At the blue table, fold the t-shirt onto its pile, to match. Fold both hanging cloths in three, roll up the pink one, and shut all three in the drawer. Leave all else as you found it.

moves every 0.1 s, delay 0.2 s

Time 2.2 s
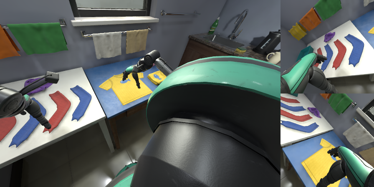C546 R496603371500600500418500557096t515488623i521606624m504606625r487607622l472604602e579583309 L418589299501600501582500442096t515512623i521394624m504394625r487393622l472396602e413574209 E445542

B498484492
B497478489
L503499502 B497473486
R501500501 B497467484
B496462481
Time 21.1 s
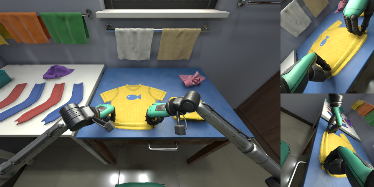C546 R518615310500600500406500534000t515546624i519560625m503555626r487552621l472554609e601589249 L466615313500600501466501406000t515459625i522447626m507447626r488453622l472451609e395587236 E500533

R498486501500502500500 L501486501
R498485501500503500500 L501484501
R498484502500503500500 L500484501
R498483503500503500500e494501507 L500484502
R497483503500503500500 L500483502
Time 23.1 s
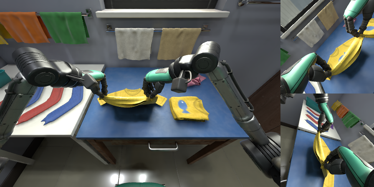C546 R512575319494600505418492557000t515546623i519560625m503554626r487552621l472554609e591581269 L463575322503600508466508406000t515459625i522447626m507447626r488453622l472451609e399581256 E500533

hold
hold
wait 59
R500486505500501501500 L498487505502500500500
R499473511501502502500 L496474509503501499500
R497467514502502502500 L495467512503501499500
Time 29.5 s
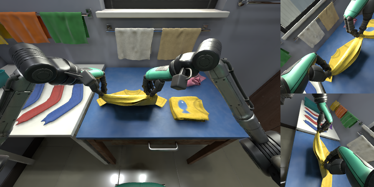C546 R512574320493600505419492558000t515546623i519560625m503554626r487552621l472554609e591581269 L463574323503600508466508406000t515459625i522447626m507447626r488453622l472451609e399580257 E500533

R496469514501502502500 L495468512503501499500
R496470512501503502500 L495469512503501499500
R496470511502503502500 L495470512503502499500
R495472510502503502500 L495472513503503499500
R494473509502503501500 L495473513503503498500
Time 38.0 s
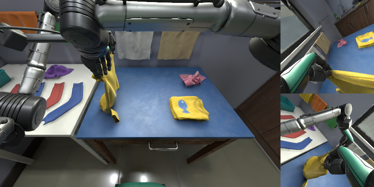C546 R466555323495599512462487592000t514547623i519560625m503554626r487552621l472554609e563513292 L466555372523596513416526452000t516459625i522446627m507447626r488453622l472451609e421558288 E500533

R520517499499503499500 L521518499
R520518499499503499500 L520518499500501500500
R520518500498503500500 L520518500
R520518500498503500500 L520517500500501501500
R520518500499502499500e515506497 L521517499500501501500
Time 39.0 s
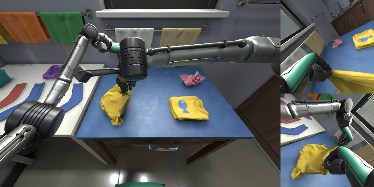C546 R487573323497600508471491595000t514547623i519560625m503554626r487552621l472554609e580521290 L487573372521597511414524455000t516459625i522446627m507447626r488453622l472451609e430567287 E500533

R518517499498503500500 L519516499
R518517500 L518516500500501500500e505501500
R518516500499502499500 L518516500e502498501
R518516500499502499500 L517516500500501501500e504498501
R518517499498503499500 L518517499e508502500
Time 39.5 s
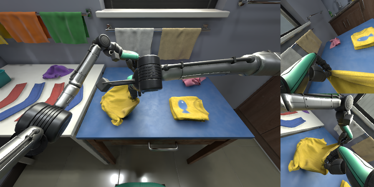C546 R496582323498600506474494596000t514547623i519560625m503554626r487552621l472554609e588526288 L496582372520597511413523456000t516459625i522446627m507447626r488453622l472451609e434570287 E500533

R518517500 L518516500500501500500
R518517500499502500500 L518517500500501500500
R517516500499502500500 L518516500500501500500
R517516500498503499500 L517516499500501501500
R517516500e511504493 L517516499
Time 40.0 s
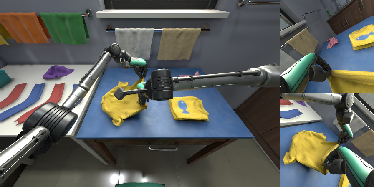C546 R505591323499600504478496597000t514547623i519560625m503554626r487552621l472554609e595530285 L505591372520598510413522457000t516459625i522446627m507448626r488453622l472451609e438570287 E500533

R517516500498502500500e510504493 L517516500500501501500
R517516500498502500500e512505492 L517516500500501500500
R517517500498502500500e512507492 L517516500500501500500
R516515500499502499500 L516514500500501500500
R510509500 L510509499
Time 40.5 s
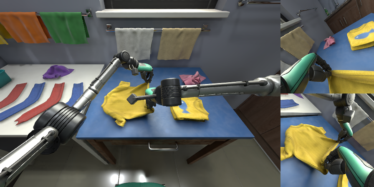C546 R513599323499600501481499598000t514547623i519560625m503554626r487552621l472554609e601533281 L513599372519598509412521458000t516459625i522446627m507448626r488453622l472451609e445571287 E500533

R504503500
L500500500
hold
hold
hold
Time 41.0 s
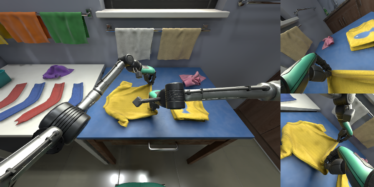C546 R518603323500600500483500599000t514547623i519560625m503554626r487552621l472554609e603535279 L518603372519598509411521459000t516459625i522446627m507448626r488453622l472451609e448571287 E500533

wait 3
R502503499500501500500 L502503500500501501500
R504507499 L504506500500502502500
R507510499 L507509500499502502500
R508511500500501500500 L508511500499502503500
R508512499500502500500 L509513500499502503500
R508513499 L509512500499502503500
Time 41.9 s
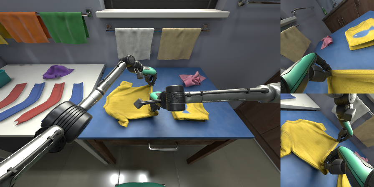C546 R519605322500600500484501599000t514547623i519560625m503554626r487552621l472554609e604536278 L519605372517598508410519460000t516459625i522446627m507448626r488453622l472451609e450570288 E500533

R507511499500501500500 L507510500499502502500e510489504
R506509500500501500500 L505508500499502502500e506489504
R504505500 L503504501e503493502
Le502499500
L500499500
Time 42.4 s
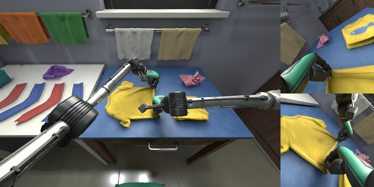C546 R522611322500600499486501599000t514547623i519560625m503554626r487552621l472554609e606539277 L522611372513599505408514463000t516459625i522446627m507448626r488453622l472451609e456565289 E500533

hold
hold
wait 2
Rt505532481 Lt504462479r500499500
Rt504519489i501489496m501496497r500506501l499506501 Lt502475487i498513494m498504496r499493501l498494501
Rt501492499i501504499m501511499r500512501l499513501 L501499500t500502498i499492500m498488500r499481501l498484502
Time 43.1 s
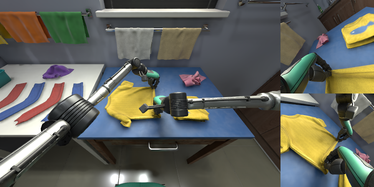C546 R523611322500600499486501599000t514547623i519560625m503554626r487552621l472554609e606539276 L523611372513599505408513463000t516459625i522446627m507448626r488453622l472451609e456565289 E500533

Rt500473502i501515501m501517500r500522500l500521500 Lt499522500i500481499m498480500r499473500l500477501
Rt500469502i501517501m501515500r500517500 Lt500526501i500481500m499483500r500478500l502478499
Rt500477501m500513500r500512499 Li500484499m499486500r501489499l502487498
R500499500t500492500i500504500m500507500r500505500l501505499 Lt500508500i500493499m499494500r501496499l501493498
Rt500499500 Li500498499
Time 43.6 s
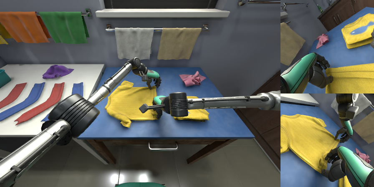C546 R523611322500600499486501599037t515521625i521575625m504571625r487573622l472575610e606539276 L523611372513599505408513463036t515479625i521428626m504428625r487425623l472425610e456565289 E500533

Lt500499500
hold
hold
Le498496501
R501499499 L501499500
R502499499
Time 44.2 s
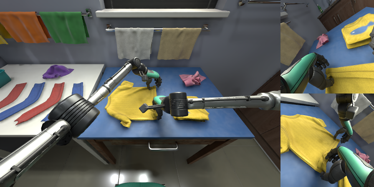C546 R523611322500600499486501599044t515517625i521577625m504576625r487577622l472578609e606539276 L523611372513599505408513463043t515482625i521424625m504424626r487423622l472421609e456565289 E500533

L502500499e498498501
R502499500 L502499500e497497502
Le497496501
R501498500 L501499500
R501499500 L501499499
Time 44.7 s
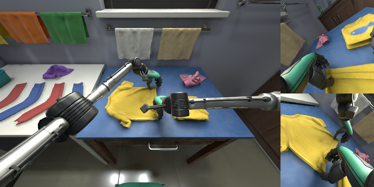C546 R524611322500600499486501599044t515517625i521577625m504576625r487577622l472578609e607539276 L524611372512599505408513463043t515482625i521424625m504424626r487423622l472421609e456563290 E500533

R501499500
R501499500 L501499500e498497501
R501499500 Le498496501
hold
hold
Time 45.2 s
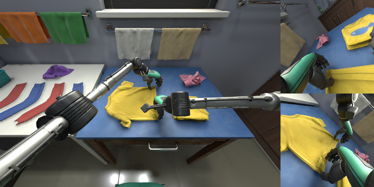C546 R524611322500600499486501599044t515517625i521577625m504576625r487577622l472578609e607538275 L525611372512599505408513463043t515482625i521424625m504424626r487423622l472421609e455562291 E500533

hold
R497496500500495500500t500504500i500497500m500497500r500497500l500496500 L497497499500500501500t500496500i500502501m500503500r500503500l500505500
R494492500500490500500t500509500i500492500m500492500r500491500l500490500 L495493498499500502500t500491500i500508501m500509500r500509500l500510500
R492489500500487500500t500513500i500488500m500488500r500488500l500487500e502491498 L493491497499500503500t500487500i500512500m500512500r500512500l500513500
R492489500500487500500t500512500i500488500m500488500r500487500l500487500e503490498 L494491497499500503500t500487500i500514500m500513500r500512500l500513500
R493490501500487500500t500511500i500487500m500488500r500488500e502492498 L493493498499500503500t500491500i500510500r500509500
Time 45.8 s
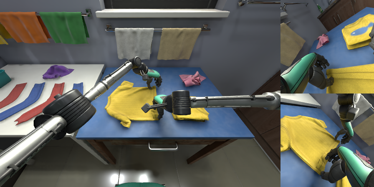C546 R523609322500600499480501598037t515521625i521573625m504573625r487573622l472574609e608538275 L523610372511599505408512463036t515479625i521427626m504428626r487427622l472426609e454561291 E500533

R494493501500487500500t500504499i500497500m500499500r500495500e502495498 L493494498499500502500t501490497i500507498m501503499r500508500l501506500
R494494502500486501500t501516495i500491497m500496498r500496499l500497500e502495498 L493494498499500502500t500498499i500504499m500503499r500502500l501501500
R493495501500486501500t500503500i500497500m500497500 L493496497499500502500t500496499i500504499r500505500l500504500
R493495502500487500500t501508497i500494498m500496499r500499500 L494497497499500502500t501486495i500509497m500505498r500505500l500505500
R493496502500487500500t502516493i499489496m500494498 L494497497499500502500t499502501i500500501m500501501r500501500l500501500
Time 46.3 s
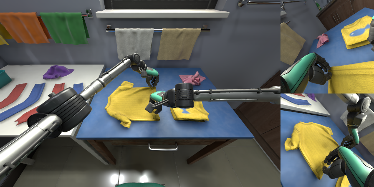C546 R520605323500600499457501591007t515537623i521558625m504560625r487558622l472560609e609534274 L520606371507600503407508463006t516462623i521442625m504440625r487442622l473440609e450560292 E500533

R494499502500486500500t500498500i500499500m499500500 L494499496t499500500i500499500m501500500
R494500502500485500500t500499501i500499500m500501501 L493500496499500502500t500503501i500499500
R493501504500484500500t500493503i500502501m500502502 L493501496i500501500m500501500
R493502505500483500500t500499501i500499500m501500500 L493500496t501492497i500505498m500503499
R493503505500482501500t500496502i500502501m500500501e494495505 L492501495499500501500t502484493i499509496m500505498
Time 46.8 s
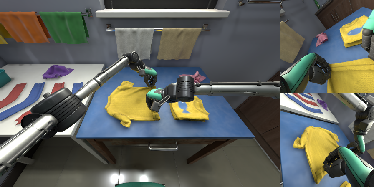C546 R517604324501600499439501579000t515543622i521554625m504555624r487557622l472559609e608532275 L517605369504600502407504463001t515460623i521445625m504443625r487443622l472442609e447561292 E500533

R493502505500482501500 L493501494499500502500t502486494i499508497
R494502506501483501500 L493502495t501496499i500503499m500500501
R494503505500485500500 L494503495500500502500t500505503i500499501m500497502
R495504505500486500500 L495502496t500505502
R496504504500488500500 L495502497499500501500t500507502i500497501
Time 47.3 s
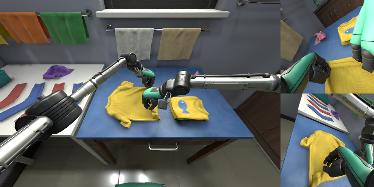C546 R513605327500600499416500555004t515537625i521556626m504557626r487557622l472559609e605531278 L513606367501600501407501463000t515455621i521446624m504447624r487443622l472441609e443562291 E500533

R497504503500492500500 L496503498t500504501
R498504502500495500500 L498503498i500499500
R499505501 L500504499
R500506500 L500504499
R500507499 L500506499
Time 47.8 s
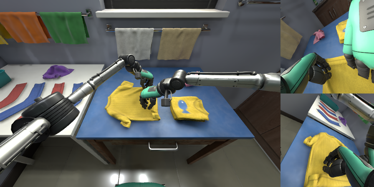C546 R511607329500600499408501539004t515537625i521556626m504557626r487557622l472559609e602534280 L511608366500600500407500463004t515463624i521443625m504444625r487443622l472441609e441564290 E500533

R500508499 L500507500
R500509499 L500509500
R500508500 L500509500
R500505500
hold
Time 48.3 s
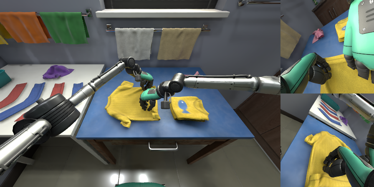C546 R511611329500600499408501538004t515537625i521556626m504557626r487557622l472559609e602536280 L511611366500600500407500463004t515463624i521444625m504444625r487443622l472441609e441565290 E500533

hold
L500500499
hold
R500500500 L500501500
R500502500 L500502500
R500503500 L500503500
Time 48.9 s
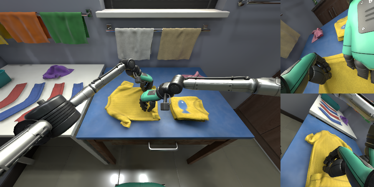C546 R511613329500600499408501538004t515537625i521556626m504557626r487557622l472559609e601537281 L511613365500600500407500463004t515463624i521444625m504444625r487443622l472441609e441566290 E500533

R500504500 L500504500
R500504500 L500504500
R500504499 L500504500
R500503499e499498501
hold
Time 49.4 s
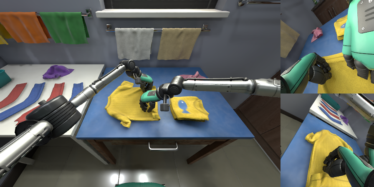C546 R511614329500600499408501538004t515537625i521556626m504557626r487557622l472559609e601537281 L511615365500600500407500463004t515463624i521444625m504444625r487443622l472441609e442566289 E500533

Lm499499500
Rm500500499 L500501500
Rt500500499 Li501499501
Rt500499499i500502500m500502499r500501500l500502500 Lt501504501i501495501m500496501r500497500l500496500
R501501500t500492499i500508500m500507500r500507500l500507500 L501501500t501511501i501488501m500489501r500491500l500492500
R503502499t500487500i500515499m500513500r500512500l500509500 L502502501t501518500i500481500m500482500r500489500l500489501
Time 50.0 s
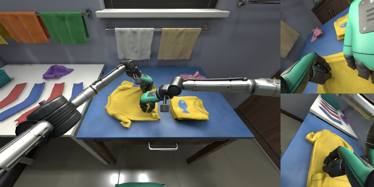C546 R511615329500600499408501538004t515537625i521556626m504556625r487557622l472559609e601537281 L511615366500600500407500463004t515463624i521444625m504444625r487443622l472441609e442566290 E500533

R504501499t500483501i500522499m500514501r500516500l500514500 L504502501t500525499i500474499m501479499r500485500l500486501
R504501499t500479500i500527498m500520500r500517500l499516501 L504502501t500529497i499470497m501474498r500484500l500484500
R503501499t500474499i500528497m500523500r501513500l499519500 L504502501t500530496i499469496m501472497r500481500l500481499
R503501499t500470498i500521499m500528499r500515500l501518498 L504501501t500529495i499471495m501471496r500482500l500483498
R503501498t501469496i500508501m500530497r500517500l501516496 L504500501t501525495i499480497m500472495r500482499l500485496
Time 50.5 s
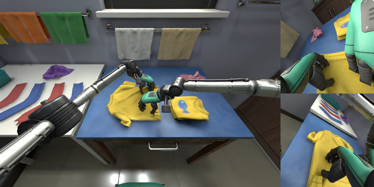C546 R512615328500600499408500538040t515521624i521579624m504572625r487575622l472575610e602537280 L512615366500600500407500463053t516487624i521419624m504420624r487425622l472423610e443566290 E500533

R503501498t501471493i500505503m501531495r500517499l501514494 L504500502t500509501i500495503m500476496r500482499l500488495
R503500498t500491499i500507501m501527495r500514500l500511494 L503500502t499498503i501504505m499496503r500489500l500489495
R503499499t499503502r500508500 L503499501i501506504m499508506r500493500
R503500499t499509504i500504499m500507499r500506500 L503499501t500495502m499512506r500496500
R503500499m500495502r500504500 L503500501t500498501
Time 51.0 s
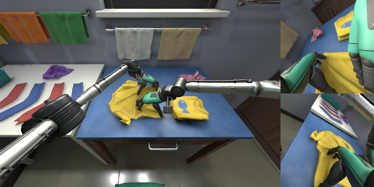C546 R514615327500600499408500539096t516479619i521603625m505617621r488600622l473599605e603537279 L514616367500600500407500463096t516517621i520391623m505381620r487397622l472399604e446565290 E500533

R504500498i501500500m499486505 L503501501m500505501
R504500498i500499500m499485505 L503501501
R504500499m500489503 L503501501i501498499m500503501
R503500499m500492502 L503501501i501497499m500503501
R503501499m500493502 L504501501
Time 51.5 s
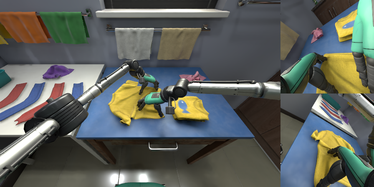C546 R515615327500600499408500538096t515487623i521606624m504615623r487607622l473601604e605537278 L515615367500600500407500463096t515513623i521397625m504392625r487393622l472397603e448564290 E500533

R504501499m500493502 L504501502i500495498
R504501499 L504502502i500498499m500499500
R504501498 L503502501
R504502498m500495501 L503502501m500498500
R504502498 L503501501i500497499
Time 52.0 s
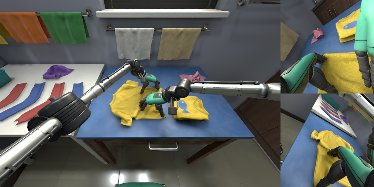C546 R517615327500600500408500538096t515488623i521601626m504607625r487607622l473601604e606537277 L517615368500600500407500463096t515512623i521396625m504396626r487393622l472397603e450563291 E500533

R504502498 L504501501m500498500
R504502498 L504501501i500496499
R504502499 L504501501m500498500
R504502499 L503501501i500499500
R504501498m500496501 L503501502
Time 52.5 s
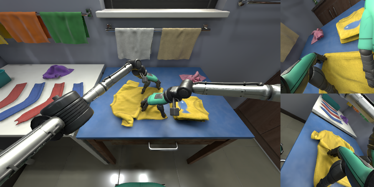C546 R519615326500600500408500538096t515488623i521601626m504606625r487607622l473601604e608537276 L519615369500600500407500463096t515512623i521395624m504394625r487393622l472397603e452563291 E500533

R505502498 L503501502e505492502
R505502498 L504501501e505492502
R504502498 L503501501e504493501
R503502498 L504501501e506495501
R504502499m501497500 L503501501e506495501
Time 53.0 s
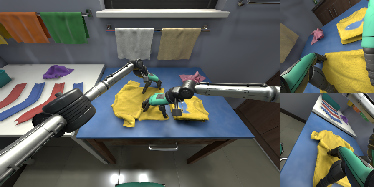C546 R521615325500600500408500538096t515488623i521601626m504606626r487607622l473601604e609537274 L520615369500600500407500463096t515512623i521395625m504393625r487393622l472397603e455560292 E500533

R504502499 L504501501e506495501
R504502498 L503501502e506495501
R504501498 L504501502m499499500e508495500
R504501498m500498501 L503501501e507495500
L502501500
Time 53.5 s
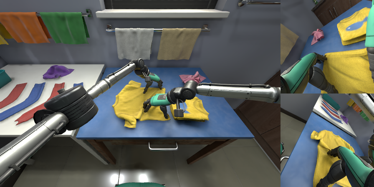C546 R522615325500600500408500538096t515488623i521601626m504606625r487607622l473601604e610538273 L522615370500600500407500463096t515512623i521395625m504394625r487393622l472397603e457558292 E500533

hold
Lm500499500
hold
hold
L500500500501499501500
L500499498503498502500
